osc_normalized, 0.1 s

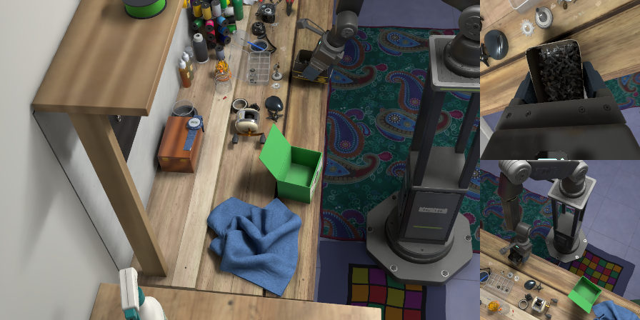R 399 -106 53, 49 -5 -87, -20 -98 -5, 71. Camera 330 1163 1254, 15 -60 -79, -99 -14 -9

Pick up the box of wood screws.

[0.000, 0.003, 0.054, 0.007, -0.019, 0.021, -0.41]
